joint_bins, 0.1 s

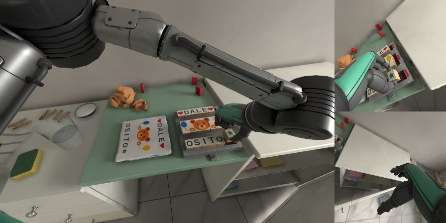R joints 75 128 -22 119 124 -77 10, 353 -408 312, 0 0 -100, 100 0 0, 96, tips 15 -12 123, 21 106 124, 4 106 125, -13 107 122, -28 104 102. L joints 134 1 -109 103 82 -87 123, 465 -85 62, -1 1 -100, -92 -39 1, 14, tips 15 -27 124, 16 -66 125, 7 -45 62, -11 -43 56, -22 -42 51. Torso joints 129. Base. Head 15 28. Camera 212 23 377, 68 22 -69, 24 -97 -7

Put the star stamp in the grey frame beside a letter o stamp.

128 128 128 128 128 128 128 255 128 128 128 128 128 128 128 128 128 128 128 128 128 128 128 126 127 127 128 126 129 130 0 128 128 128 128 128 128 128 128 128 128 128 128 128 128 128 128 128 128 128 128 128
